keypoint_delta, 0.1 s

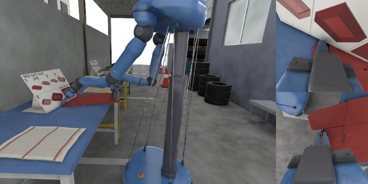R -197 417 1299, -5 100 -2, -94 -5 -34, 7. L -592 405 1117, -63 77 -12, -18 0 98, 0. Base. Camera 1232, 1 26 97, 100 -3 0

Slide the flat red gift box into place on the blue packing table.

R501504500498500499507501502 L500500500 B500500500
